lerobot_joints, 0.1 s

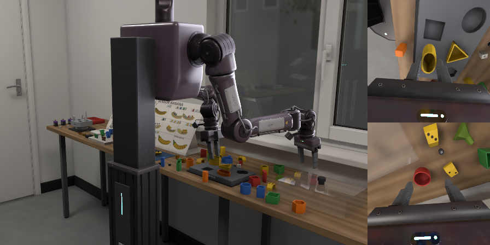R joints 14 5 18 81 5 -86 2, 536 -398 91, 16 -7 -99, 43 90 0, 69. L joints 56 16 -90 97 -73 -31 70, 335 -46 99, -1 -17 -99, 100 -6 0, 31. Torso joints 826. Base. Camera -961 -956 556, 75 63 -19, 65 -76 1
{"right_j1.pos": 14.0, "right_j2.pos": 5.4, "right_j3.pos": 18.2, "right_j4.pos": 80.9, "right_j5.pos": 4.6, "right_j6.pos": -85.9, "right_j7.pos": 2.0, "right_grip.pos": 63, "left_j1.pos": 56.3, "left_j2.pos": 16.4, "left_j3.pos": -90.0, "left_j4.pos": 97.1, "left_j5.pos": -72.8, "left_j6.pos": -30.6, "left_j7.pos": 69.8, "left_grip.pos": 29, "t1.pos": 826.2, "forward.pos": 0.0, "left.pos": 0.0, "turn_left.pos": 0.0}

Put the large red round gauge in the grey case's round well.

{"right_j1.pos": 17.0, "right_j2.pos": 7.0, "right_j3.pos": 20.7, "right_j4.pos": 74.8, "right_j5.pos": 2.6, "right_j6.pos": -82.9, "right_j7.pos": -0.4, "right_grip.pos": 63, "left_j1.pos": 56.2, "left_j2.pos": 9.7, "left_j3.pos": -90.6, "left_j4.pos": 91.3, "left_j5.pos": -72.2, "left_j6.pos": -30.4, "left_j7.pos": 68.0, "left_grip.pos": 0, "t1.pos": 826.3, "forward.pos": 0.0, "left.pos": 0.1, "turn_left.pos": 0.0}
